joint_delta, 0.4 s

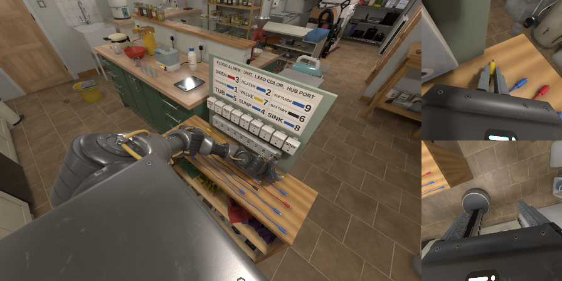R joints -20 134 30 127 -64 33 155, 392 -383 442, 0 0 -100, 0 -100 0, 110. L joints 46 31 -80 76 -11 -18 -117, 643 136 26, 61 -46 -64, -60 -80 0, 11. Torso joints 870. Base. Head 48 47. Camera 104 59 745, 46 51 -73, 74 -67 0

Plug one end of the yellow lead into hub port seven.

R500500500499500500499500 L439614545736514356620489 B500500500 E499500
